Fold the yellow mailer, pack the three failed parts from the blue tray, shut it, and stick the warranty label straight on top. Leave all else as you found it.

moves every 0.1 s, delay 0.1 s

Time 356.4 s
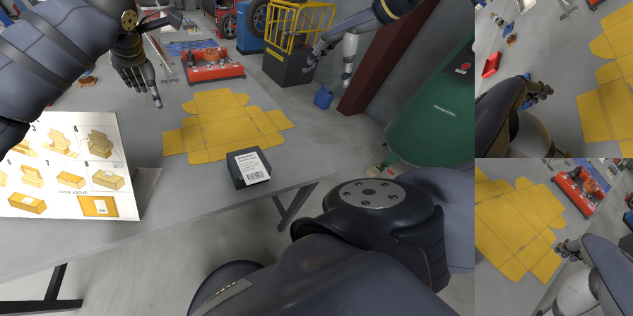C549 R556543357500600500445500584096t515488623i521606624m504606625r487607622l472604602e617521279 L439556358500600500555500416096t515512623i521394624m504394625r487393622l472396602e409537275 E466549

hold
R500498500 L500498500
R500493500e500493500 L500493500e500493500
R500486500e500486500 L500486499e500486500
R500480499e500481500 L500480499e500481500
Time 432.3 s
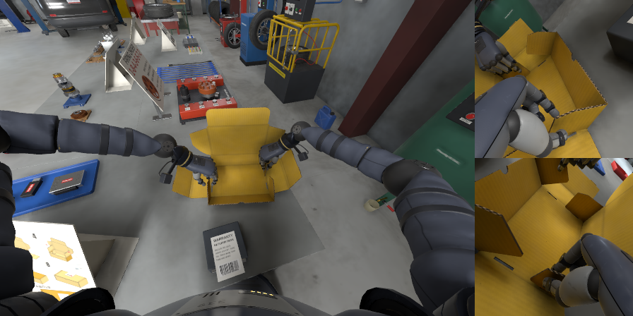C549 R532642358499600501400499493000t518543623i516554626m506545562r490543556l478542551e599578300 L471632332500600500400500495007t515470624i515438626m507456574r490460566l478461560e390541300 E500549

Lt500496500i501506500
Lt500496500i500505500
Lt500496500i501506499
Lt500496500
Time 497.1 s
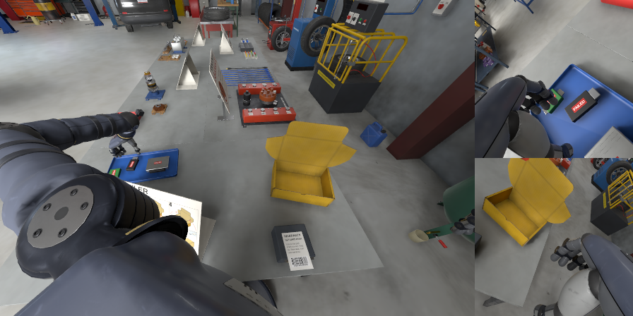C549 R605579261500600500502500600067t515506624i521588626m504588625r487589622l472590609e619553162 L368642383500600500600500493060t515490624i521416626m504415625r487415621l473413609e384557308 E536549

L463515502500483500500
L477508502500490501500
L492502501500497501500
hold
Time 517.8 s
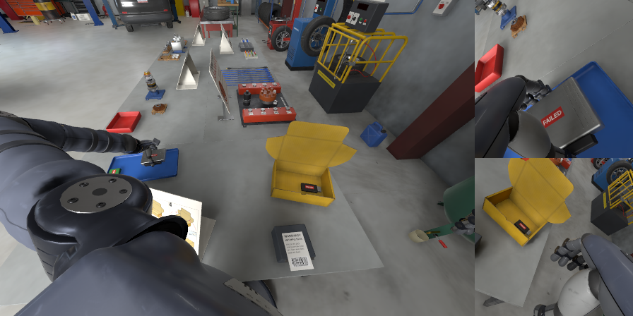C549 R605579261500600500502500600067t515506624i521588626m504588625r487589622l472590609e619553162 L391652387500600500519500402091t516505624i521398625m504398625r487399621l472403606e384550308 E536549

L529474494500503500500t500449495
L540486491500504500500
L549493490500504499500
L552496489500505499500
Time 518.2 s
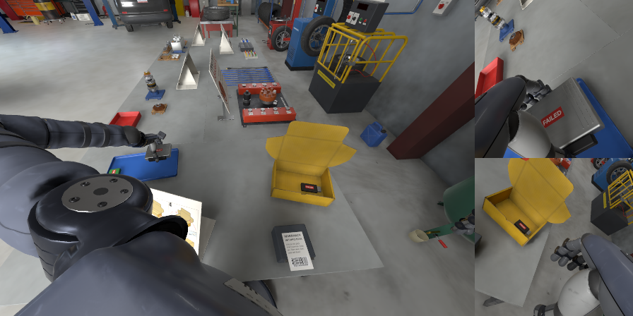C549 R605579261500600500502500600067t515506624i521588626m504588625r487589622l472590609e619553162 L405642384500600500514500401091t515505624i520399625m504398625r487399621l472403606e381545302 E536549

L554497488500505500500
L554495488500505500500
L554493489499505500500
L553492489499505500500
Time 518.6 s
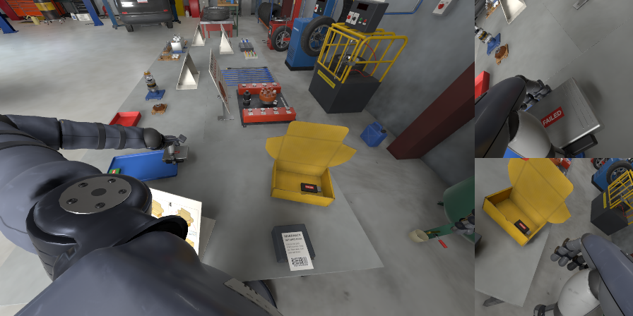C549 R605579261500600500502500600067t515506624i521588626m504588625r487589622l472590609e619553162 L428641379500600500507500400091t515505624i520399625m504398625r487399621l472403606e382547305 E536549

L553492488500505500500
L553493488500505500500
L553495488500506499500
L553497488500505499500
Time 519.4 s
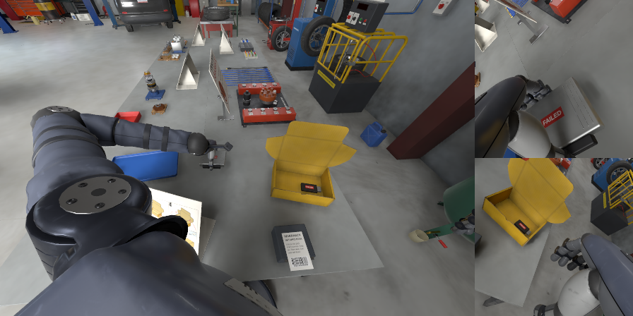C549 R605579261500600500502500600067t515506624i521588626m504588625r487589622l472590609e619553162 L474639368500600500492500400091t515505624i520399625m504398625r487399621l472403606e397559325 E536549

L553506488500505500500e540518528
L553505487500505500500e542518525
L553503488500504500500e544516523
L553501488500504500500e546515520
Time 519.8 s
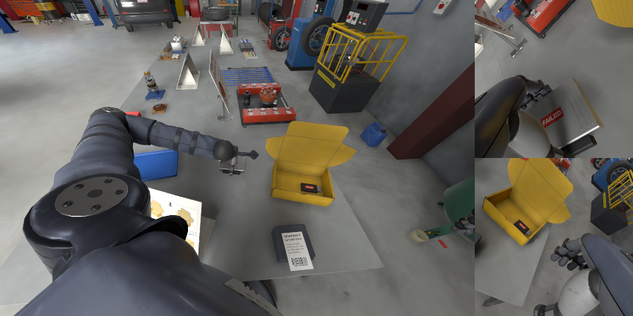C549 R605579261500600500502500600067t515506624i521588626m504588625r487589622l472590609e619553162 L497642362500600500486500401091t514504624i521398625m504398625r487398622l472403606e414567337 E536549

L554500489500504500500e548513517
L554499490500504499500
L554499491500503499500
L554499492500502500500t502450496r501509501
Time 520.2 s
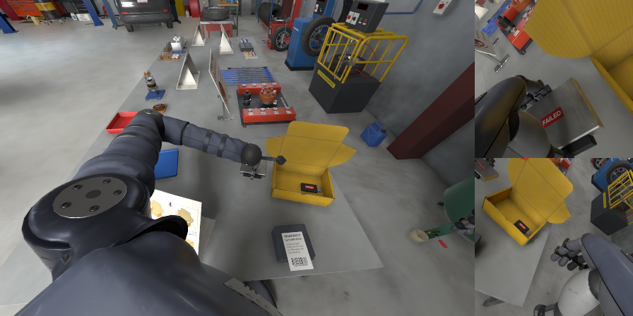C549 R605579261500600500502500600067t515506624i521588626m504588625r487589622l472590609e619553162 L521642358500600500480500402091t514504624i521398625m504398625r487398622l472403606e435573345 E536549

L554499494e553507504
L554499495e554506500
L554500495e553506496
L551502495e550506493
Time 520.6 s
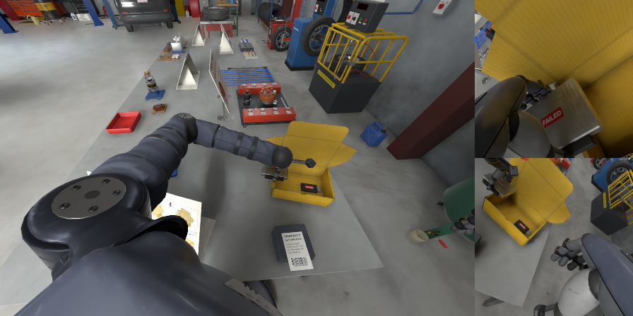C549 R605579261500600500502500600067t515506624i521588626m504588625r487589622l472590609e619553162 L545643355500600500479499402091t514505624i521398625m504398625r488398622l472403606e458577346 E536549

L543509497e542508490
L532518498e534512488
L519530499e521515488
L508539501e512518489
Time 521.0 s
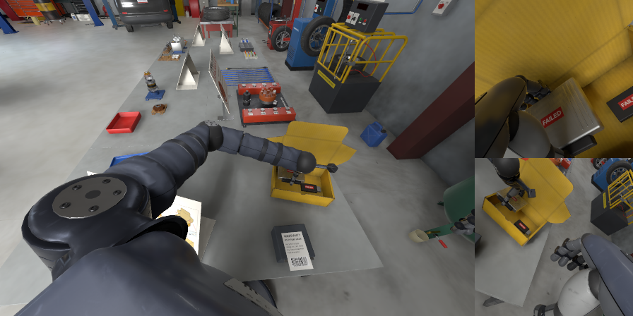C549 R605579261500600500502500600067t515506624i521588626m504588625r487589622l472590609e619553162 L562649354499600500479500402091t514505624i521398625m504398625r488398622l472403606e477581342 E536549

L502543502t503450496m500513501r500509502e507520489
L499541502e506519489
L499532501
L499521501t501463500i500522503m500510501r500506501
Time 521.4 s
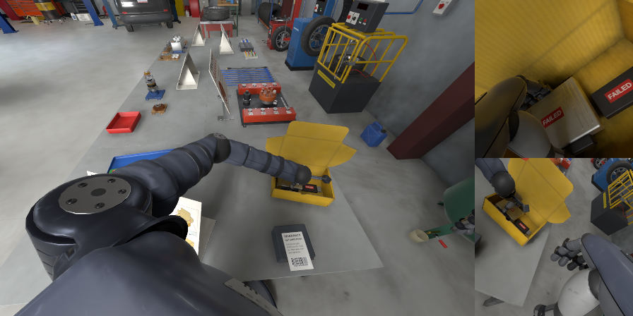C549 R605579261500600500502500600067t515506624i521588626m504588625r487589622l472590609e619553162 L563666354500600500479500402091t515505624i521398625m504398626r487398622l472403606e482589336 E536549

L499510500t500487502i500507502m500503501r500502500
Lt499501500i500499500m500499500r500499500l500499500
Lt499502500i500498500m500498500r500497500l500498499
Lt500502500i500498500m500497500r500497500l500497499
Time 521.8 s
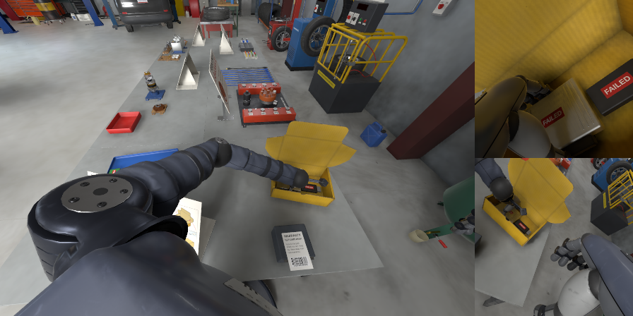C549 R605579262500600500502500600067t515506624i521588626m504588625r487589622l472590609e619553162 L564670355500600500479500402095t515507624i521396625m504397626r487397622l472402606e483592335 E536549

Lt500502500i500498500r500497500l500496498
Li500499500
Lt500501500
Li500499500
hold
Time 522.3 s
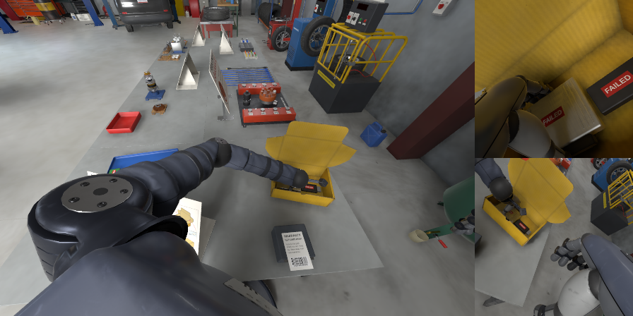C549 R605579261500600500502500600067t515506624i521588626m504588625r487589622l472590609e619553162 L563670354500600500479500402096t515510624i521393624m504395626r487394622l472398604e483592335 E536549

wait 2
L500478499t500501499i500501500l500499499
L499455498t500494501i500510502m500503499r500504500l500503502e492479514
L498447499t500486501i500518502m500511499r500511500l500510505e491474516
L494452499t500486501i500516501r500511500l500510504e489477514
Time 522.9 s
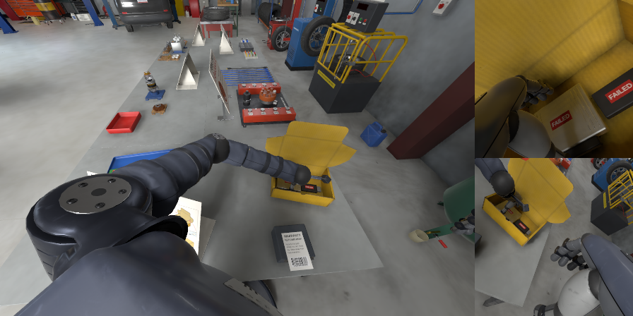C549 R605579261500600500502500600067t515506624i521588626m504588625r487589622l472590609e619553162 L563661354500600500479500402096t515509624i521395624m504395626r487395622l472399604e481588338 E536549

L485462500t500490500i500505500m500512500r500511500e481481513
L474472501t500497500i500503500m500505500r500504500
L462484503t500499500m500505500r500504500
L454493505t500495500i500504500m500500501r500503500
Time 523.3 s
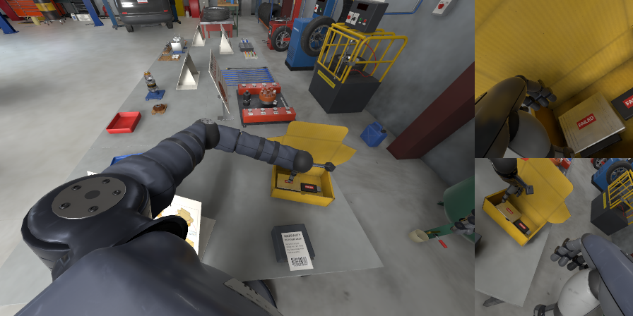C549 R605579262500600500502500600067t515506624i521588626m504588625r487589622l472590609e619553162 L557644354500600500479500402071t515495625i521409625m504409625r487408622l472410608e472580344 E536549

L449498505t500499500i500501500m500502500r500502500
L448500505t500494500i500503500m500502500r500502500e450491503
L448501504500499500500t500502500i500499500l501502501e451490500
L448500504500497500500m500501500e452492496
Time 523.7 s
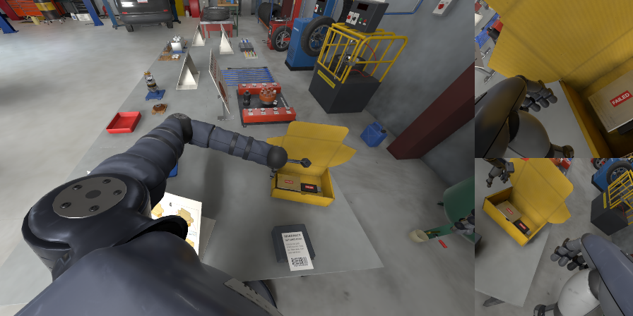C549 R605579261500600500502500600067t515506624i521588626m504588625r487589622l472590609e619553162 L536643356500600500479500402066t515493625i521412625m504411625r487410622l472410608e452577346 E536549

L447501504499494501500l500501500e453492493
L447500505499492500500l500499500e455489491
L447501505500490500500
L448501505500487500500l500499500
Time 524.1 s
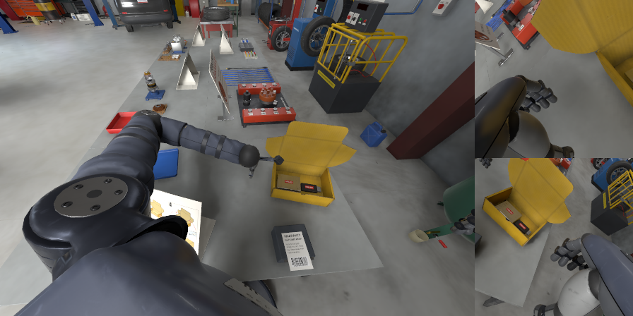C549 R605579261500600500502500600067t515506624i521588626m504588625r487589622l472590609e619553162 L512643358501600500487500401067t515494625i521412625m504412625r487411622l473411609e431573344 E536549

L448501504500485500500
L448501504500484500500
L447502504500483500500
L447501504500482499500
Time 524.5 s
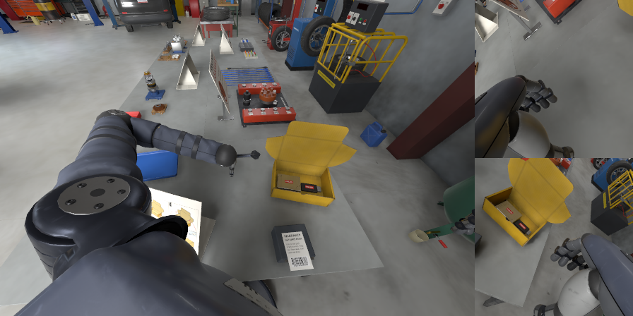C549 R605579261500600500502500600067t515506624i521588626m504588625r487589622l472590609e619553162 L490643361501600500508500400068t515494625i521412625m504412625r487411622l473410609e414569337 E536549

L447501505500483499500l500499500
L448501504500483500500
L448501504500483500500
L448501504500483500500
